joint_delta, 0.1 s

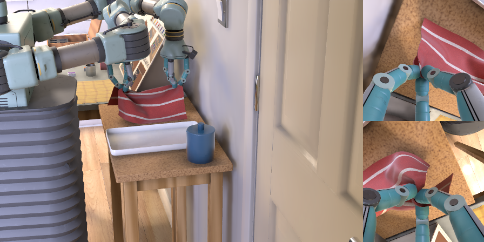R joints 96 -11 -86 91 -122 114 121, 365 165 110, 1 0 -100, -57 82 0, 7, tips 0 -17 143, -1 -4 143, -12 5 144. L joints 101 33 -97 90 -116 108 -94, 541 178 111, 0 0 -100, -43 -90 0, 0, tips 0 5 147, 7 -7 148, -7 -6 143. Torso joints 265. Base. Camera 344 -1715 732, 10 92 -37, 99 -12 -1

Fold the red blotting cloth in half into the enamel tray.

R471564484578487488512516t500521488i471487471m531485476 L462448515482480485548539t500469477i462525463m527518475 B500500500
